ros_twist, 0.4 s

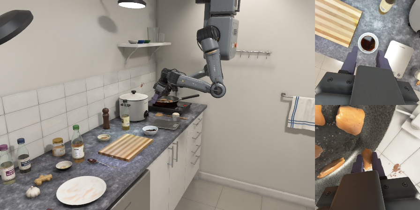R 638 -332 127, 80 -2 -60, 46 66 59, 23. L 368 301 267, 41 10 -91, 24 -97 0, 46. Base. Camera -353 1788 708, 41 -87 -28, -90 -43 1

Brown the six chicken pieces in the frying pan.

right_twist: {linear: {x: 0.004, y: 0.002, z: -0.050}, angular: {x: -1.34, y: -0.25, z: 0.94}}
right_gripper: {position: 0.022}
left_twist: {linear: {x: 0.000, y: 0.000, z: 0.000}, angular: {x: 0.00, y: 0.00, z: 0.00}}
left_gripper: {position: 0.046}
cmd_vel: {linear: {x: 0.000, y: 0.000}, angular: {z: 0.000}}
